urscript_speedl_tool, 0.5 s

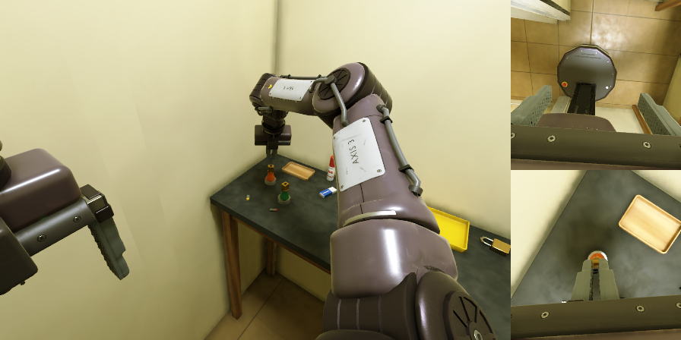R 55 448 757, 1 94 33, 100 0 -1, 7. L -166 207 103, 0 100 0, 61 0 80, 110. Camera 563, 0 56 83, 100 0 0

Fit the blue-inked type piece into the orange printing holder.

speedl(in_tool([-0.001, -0.002, 0.017, -0.02, 0.01, 0.05]), a=5) # right
rq_move(254) # right
speedl(in_tool([-0.001, 0.001, 0.000, 0.00, 0.00, 0.00]), a=5) # left
rq_move(0) # left
